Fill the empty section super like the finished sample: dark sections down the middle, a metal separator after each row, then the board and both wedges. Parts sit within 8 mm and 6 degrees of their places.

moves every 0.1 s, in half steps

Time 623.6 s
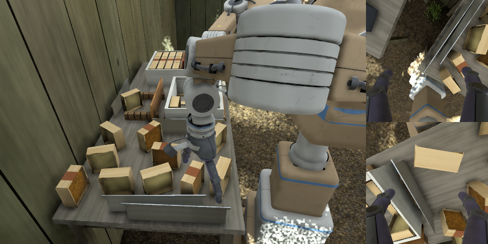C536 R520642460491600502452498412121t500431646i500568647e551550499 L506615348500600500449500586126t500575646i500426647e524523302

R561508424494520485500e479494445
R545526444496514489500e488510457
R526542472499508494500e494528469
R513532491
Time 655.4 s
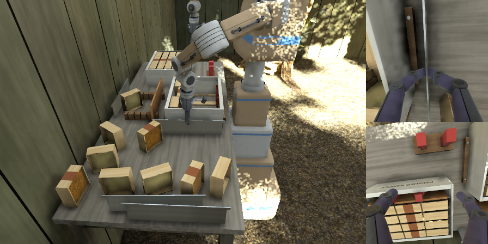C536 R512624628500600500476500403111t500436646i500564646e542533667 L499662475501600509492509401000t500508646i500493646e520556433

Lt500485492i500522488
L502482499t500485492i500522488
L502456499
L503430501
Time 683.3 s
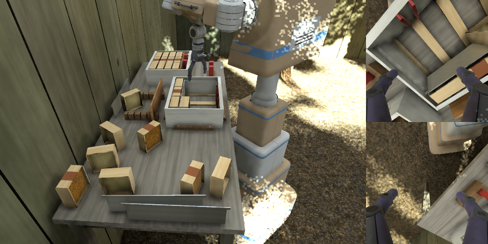C536 R607624620500600500412500453111t500436646i500564646e656533624 L515642558499600499430498429112t500564646i500436647e490541522

B497503471
B498501483
hold
hold
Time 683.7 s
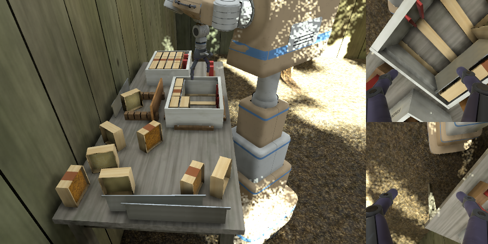C536 R614624618500600500409500458111t500436646i500564646e662533619 L518642562498600499426498433112t500564646i500436647e491541527

hold
L474498489503500501500t500502500i500498500
L445498482t500505500i500495500
L419498476504500503500
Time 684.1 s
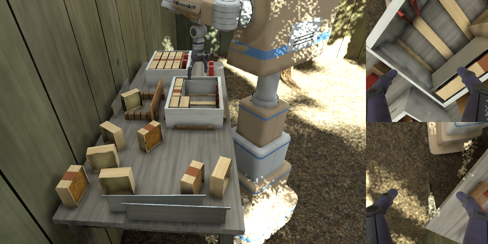C536 R614624618500600500409500458111t500436646i500564646e662533619 L512642560498600500426498433116t500567646i500434647e487541524

L403498473505500504500
L396498472505500504500
L396498472505500504500e459492450
L397496474506500503500
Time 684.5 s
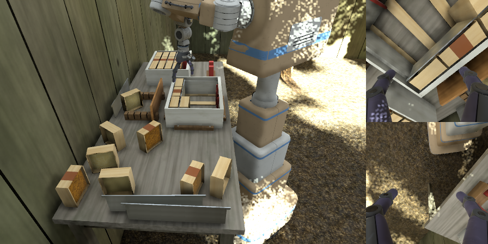C536 R613624618500600500409500458111t500436646i500564646e662533619 L494642556496600503426499433122t500570646i500431647e477539513

L396496472507500505500e462504443
L397498470505500504500e465514444
L398498471505500504500e473520451
L396498472506500506500e476516452
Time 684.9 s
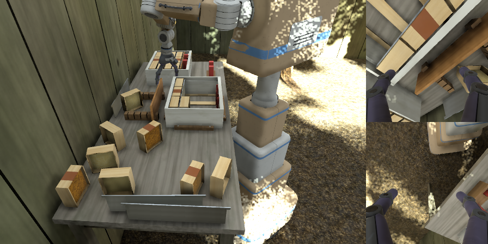C536 R613624618500600500409500458111t500436646i500564646e662533619 L471641550494600507426500433122t500570646i500431647e469541500

L396498472506500506500
L397496474505500504500
L398500471505500504500e489516476
L396498472506500506500e492522481
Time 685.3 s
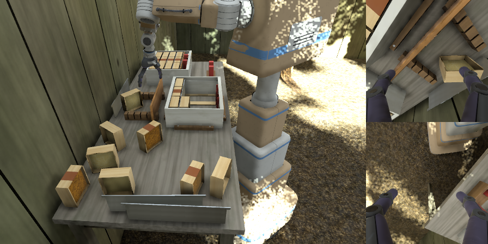C536 R613624618500600500409500458111t500436646i500564646e662533619 L445642544490599511426500433122t500570646i500431647e466543492

L399496473506500506500
L399500473506500506500
L407506476505500504500
L436526483505500504500
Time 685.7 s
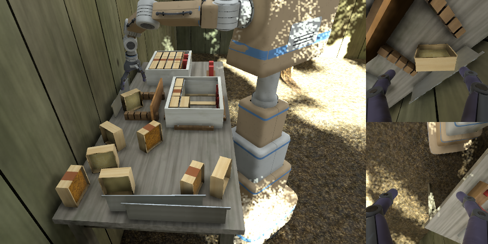C536 R613624618500600500409500458111t500436646i500564646e662533619 L426642539488598514426500433122t500570646i500431647e466548492

L465542490
L486530496
hold
L504496498
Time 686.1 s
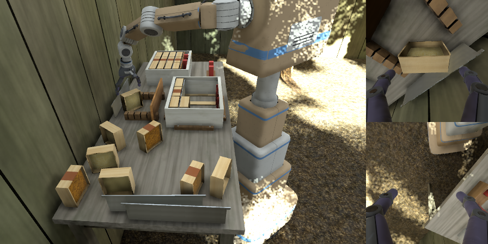C536 R613624618500600500409500458111t500436646i500564646e662533619 L418649538487598516425501433122t500570646i500431647e467555495

hold
hold
hold
L506496499
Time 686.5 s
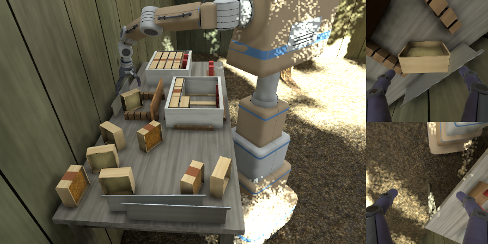C536 R613624618500600500409500458111t500436646i500564646e662533619 L418649538486598516426500433122t500570646i500431647e467555495

L507496501
L507496501
hold
hold
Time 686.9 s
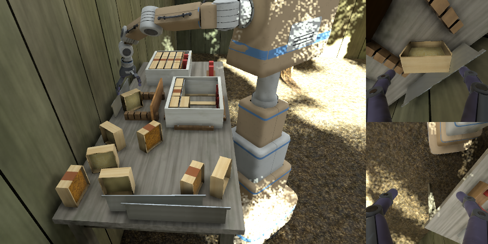C536 R613624618500600500409500458111t500436646i500564646e662533619 L419649538486598516426500433122t500570646i500431647e467554495

L505516497
L506538499
L506540499
L506532499
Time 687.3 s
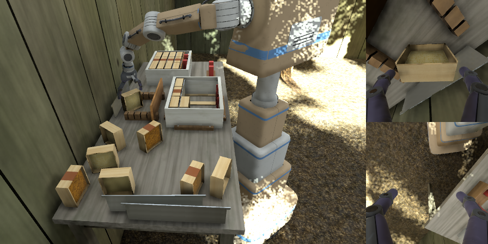C536 R613624618500600500409500458111t500436646i500564646e662533619 L419656539487598515426500433122t500570646i500431647e469560498

L504516498
hold
hold
Lt500493500i500506500
Lt500487500i500512500
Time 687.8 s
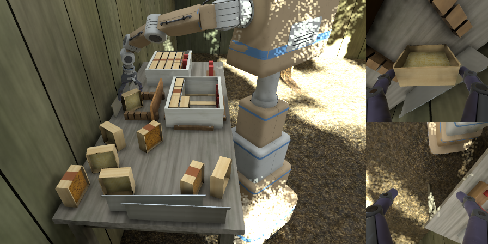C536 R613624618500600500409500458111t500436646i500564646e662533619 L419658539486598516426500433115t500566646i500434647e470562499

Li500512500
Lt500492500i500510500
L505496497t500503501i500504501
Lt500497502i500513502
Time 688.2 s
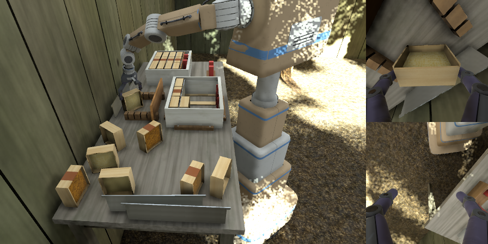C536 R613624618500600500409500458111t500436646i500564646e662533619 L419658539486598516426500433106t500562646i500440646e470562499

Lt500490502i500521502
Lt500487502i500520502
L504492495t500483501i500522501
L504468495
L504438498i500522500
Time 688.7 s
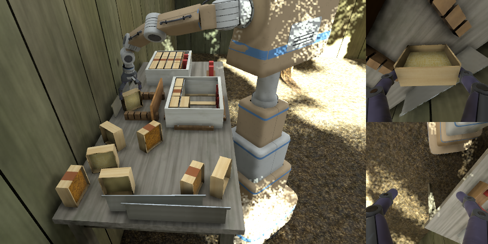C536 R613624618500600500409500458111t500436646i500564646e662533619 L419656539486598516425500433103t500561647i500442647e469560497

L504408498t500486501
L505392497
L507384496
L512386498
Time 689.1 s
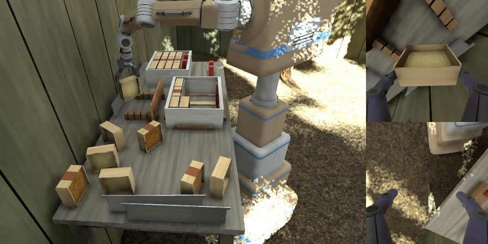C536 R613624618500600500409500458111t500436646i500564646e662533619 L419638539486598516426500433103t500561646i500442647e465545490

L542408507499492498500
L574438514499482498500t500484501
L597466520500476500500
L611486524502472499500
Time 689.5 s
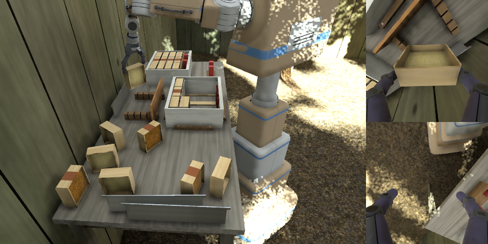C536 R613624618500600500409500458111t500436646i500564646e662533619 L432621542484598515433500425103t500561646i500442647e464536484

L614494525503472496500e505494518
L614496525503472496500
L614498525501472497500
L614498525501472497500e520484557
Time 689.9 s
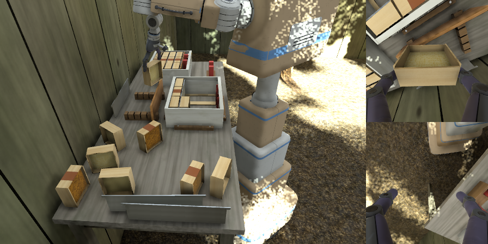C536 R613624618500600500409500458111t500436646i500564646e662533619 L456620547482597513450502413102t500560646i500442647e465535488

L616498525503472496500e528472569
L615496524503472496500e536472574
L614496525501472497500e542476577
L610498522501472497500e554478582
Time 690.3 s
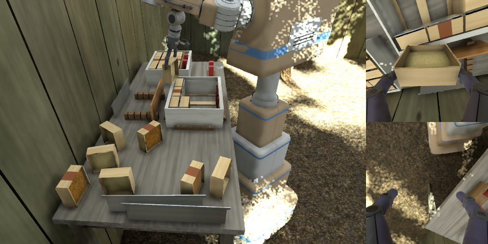C536 R613624618500600500409500458111t500436646i500564646e662533619 L480620553480597511469504405102t500560646i500442647e472529503

L613496523503472496500e563476582
L606496522503474496500e565480574
L589498517501478497500e559488561
L564498513501482497500e546492543
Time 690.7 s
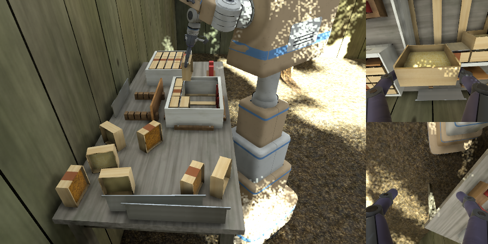C536 R614624618500600500409500458111t500436646i500564646e662533619 L502620558479598508488505401102t500560646i500442647e486525519

L534498504e526496522
hold
hold
L498498496
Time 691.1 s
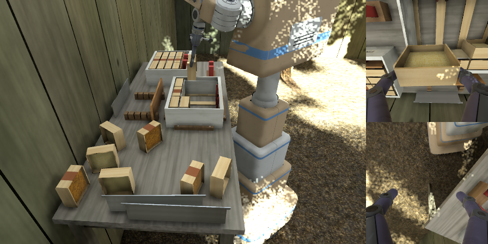C536 R613624618500600500409500458111t500436646i500564646e662533619 L506620559480598507492506400102t500560646i500442647e489524521

hold
hold
hold
L497498495
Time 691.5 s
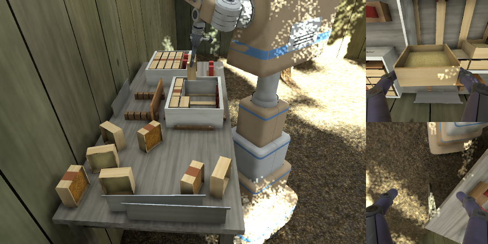C536 R614624618500600500409500458111t500436646i500564646e662533619 L506620559480598507492506400102t500560646i500442647e489524521

hold
L498498496
hold
hold
L489510497
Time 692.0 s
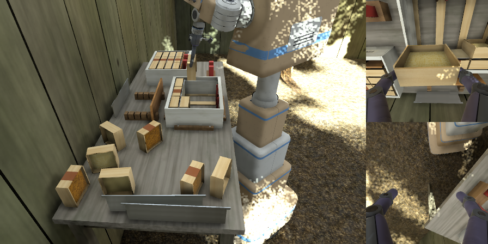C536 R613624618500600500409500458111t500436646i500564646e662533619 L506620559480598507492506400102t500560646i500442647e489524521

L477522496501498502500
L476526497
L480524497502498499500
L489536497
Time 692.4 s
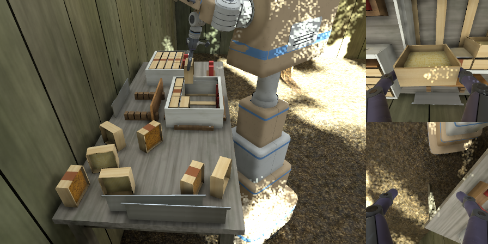C536 R613624618500600500409500458111t500436646i500564646e662533619 L502625559480598507493506400102t500560646i500442647e486528521

L494550497
L501570497
L501584497e508560519
L501588497e505574513
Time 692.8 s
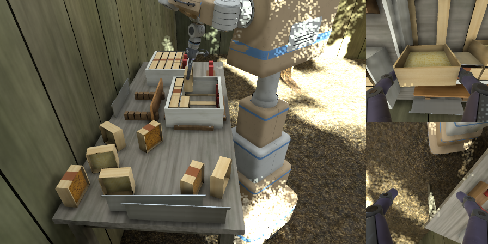C536 R613624618500600500409500458111t500436646i500564646e662533619 L501640560480598507493506400102t500560646i500442647e487538523

L498586496e503582505
L491566496
L487540498t500489501i500518501
L490518499t500496501i500506501
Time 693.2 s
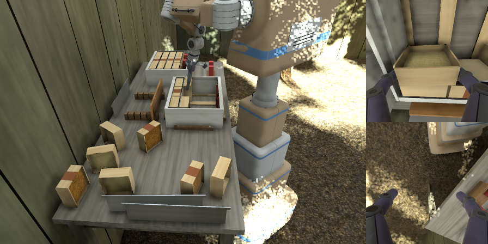C536 R613624618500600500409500458111t500436646i500564646e662533619 L500655560480598507493506400103t500561646i500442647e487551524

L496504497t500501500i500499500
Lt500503500i500497500
Lt500503500i500496500
hold
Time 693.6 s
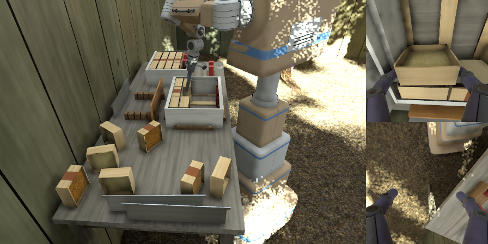C536 R613624618500600500409500458111t500436646i500564646e662533619 L499656560480598507493506400109t500564646i500438647e487552524

hold
hold
hold
L500492496509500500500t500499500
L499486494518500499500
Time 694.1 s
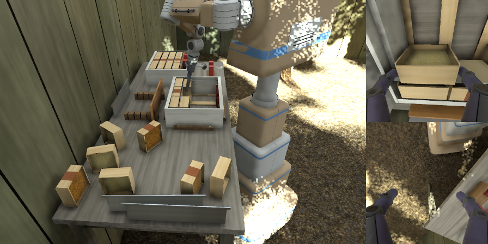C536 R613624619500600500409500458111t500436646i500564646e662533619 L499655560480597510493509401112t500565646i500437647e486551523

L500484491521500497500
L499486494520500498500
L500492509513500500500
L502496520
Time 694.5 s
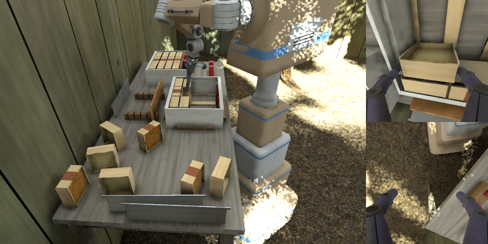C536 R613624618500600500409500458111t500436646i500564646e662533619 L499653560481595522493522403111t500564646i500437647e481551518

L503498519
hold
L502498495
L500492487499500498500
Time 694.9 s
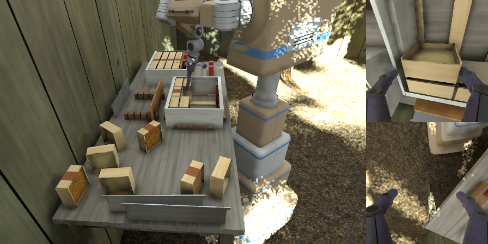C536 R613624618500600500409500458111t500436646i500564646e662533619 L499653563481595523493522403113t500566646i500437647e482551519

L498472488488500500500
L499450494479500503500
L502442499474500503500e534454534
L503448501476500502500
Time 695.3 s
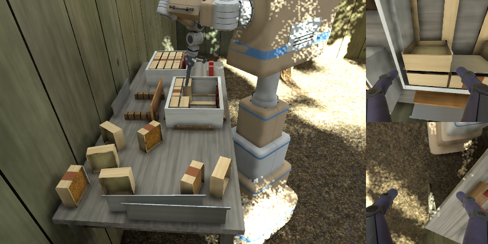C536 R613624618500600500409500458111t500436646i500564646e662533619 L499645561480597511493510401111t500564646i500437647e484544522

L502468499485500501500
L500486496
hold
L498498496
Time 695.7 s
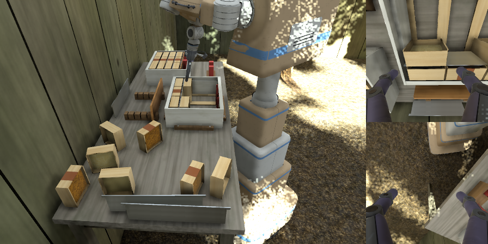C536 R613624618500600500409500458111t500436646i500564646e662533619 L499641561480598504493503400111t500564646i500437647e487541524

hold
hold
B497501504
B489506518
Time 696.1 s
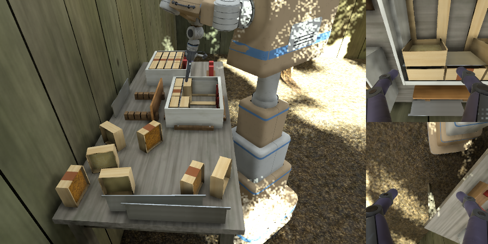C536 R613624618500600500410500457111t500436646i500564646e662533619 L499641560480598504494503400111t500564646i500437647e487541523

B477511536
B468515551
B464517558
B465516556
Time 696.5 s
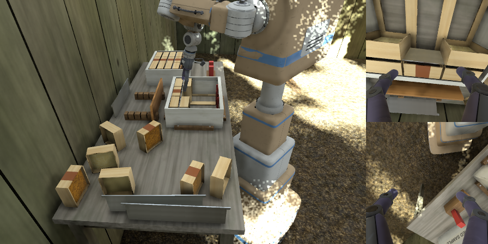C536 R598624603500600500417500444111t500436646i500564646e648533613 L494641528479598501509503400111t500564646i500437647e487541494

B470513547
B481509531
hold
hold
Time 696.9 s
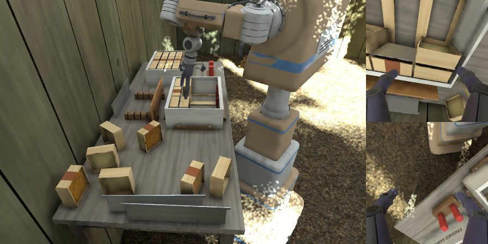C536 R591624596500600500421500438111t500436646i500564646e639534608 L494641514479598500517503401111t500564646i500437647e491541475

hold
hold
hold
hold
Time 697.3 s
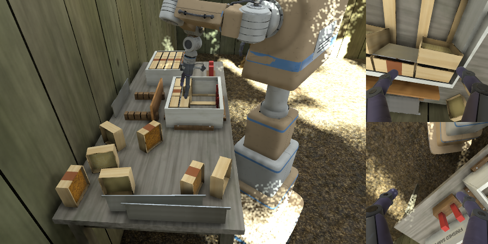C536 R592624597500600500421500438111t500436646i500564646e639533609 L494641514479598499516503401111t500564646i500437647e491541475

hold
hold
hold
hold
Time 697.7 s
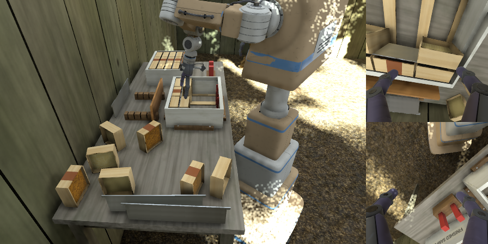C536 R592624597500600500421500438111t500436646i500564646e639533609 L494641514479598499516503401111t500564646i500437647e491541475

L486498471499510498500t500505500i500495500
L468498445500520496500
L452498421498530492500
L446498409497534490500
